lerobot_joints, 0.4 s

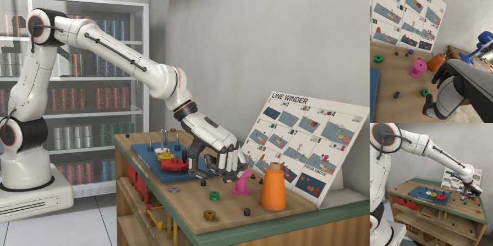R joints 58 17 99 0 34 -21, 439 -535 63, -1 2 -100, 62 -78 -2, 22, tips 24 36 155, 24 97 157, 9 61 105, -14 58 94, -30 56 85. Torso joints 290. Base. Camera -91 -1173 389, 55 81 -20, 83 -56 2
{"j1.pos": 57.9, "j2.pos": 16.8, "j3.pos": 98.6, "j4.pos": 0.0, "j5.pos": 33.5, "j6.pos": -21.2, "grip.pos": 16, "thumb_x.pos": 23.8, "thumb_y.pos": 36.2, "thumb_z.pos": 154.8, "index_x.pos": 23.8, "index_y.pos": 96.7, "index_z.pos": 156.6, "middle_x.pos": 8.7, "middle_y.pos": 61.5, "middle_z.pos": 105.4, "ring_x.pos": -13.9, "ring_y.pos": 57.5, "ring_z.pos": 93.8, "little_x.pos": -30.0, "little_y.pos": 55.7, "little_z.pos": 84.8, "t1.pos": 289.9, "forward.pos": 0.0, "left.pos": 0.0, "turn_left.pos": 0.0}

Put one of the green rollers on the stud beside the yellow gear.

{"j1.pos": 57.8, "j2.pos": 16.8, "j3.pos": 99.3, "j4.pos": 0.0, "j5.pos": 32.0, "j6.pos": -20.5, "grip.pos": 15, "thumb_x.pos": 24.1, "thumb_y.pos": 36.4, "thumb_z.pos": 154.8, "index_x.pos": 23.6, "index_y.pos": 96.0, "index_z.pos": 156.5, "middle_x.pos": 8.3, "middle_y.pos": 62.1, "middle_z.pos": 106.0, "ring_x.pos": -13.9, "ring_y.pos": 57.6, "ring_z.pos": 93.3, "little_x.pos": -29.6, "little_y.pos": 55.8, "little_z.pos": 85.0, "t1.pos": 289.9, "forward.pos": -0.1, "left.pos": 0.1, "turn_left.pos": 0.0}
